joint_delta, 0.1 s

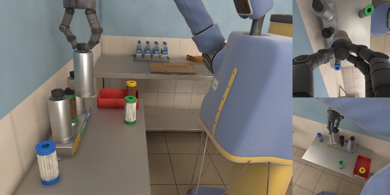R joints 147 12 -122 93 -73 54 -2, 705 4 380, 0 -1 -100, -96 27 -1, 30, tips 0 -27 176, 15 25 177, -15 24 177. Torso joints 463. Base. Camera 583 807 511, -13 -91 -39, -99 12 5

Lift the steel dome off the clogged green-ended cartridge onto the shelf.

R472518535536501467630486t500527489i500479493m500482494 T501 B500500500
